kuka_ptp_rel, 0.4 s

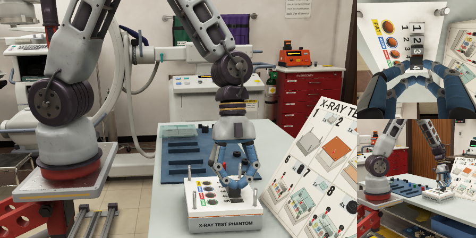R joints 17 24 124 -30 31 9, 696 -196 96, 0 -27 -96, 100 -1 0, 23, tips 18 -19 146, 18 20 146, -18 6 142, -18 -7 142. Torso joints 425. Base. Camera 540 -774 405, 5 96 -26, 100 -6 -3

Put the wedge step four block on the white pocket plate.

PTP_REL {A1 -0.12, A2 0.19, A3 0.03, A4 -0.01, A5 -0.45, A6 0.00}
GRIP(7.8)
